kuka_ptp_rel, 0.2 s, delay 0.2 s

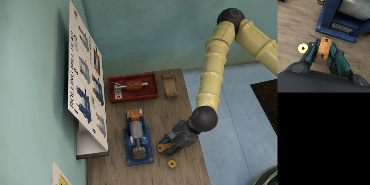R joints 131 81 54 131 -111 -78 -109, 624 -438 36, 48 -16 -86, -33 -94 -1, 30. Torso joints 413. Camera 898 -49 1143, -22 -51 -84, -89 45 -4

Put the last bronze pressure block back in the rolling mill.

PTP_REL {A1 2.26, A2 -0.54, A3 1.23, A4 -0.67, A5 2.91, A6 -1.98, A7 -1.17}
GRIP(20.6)
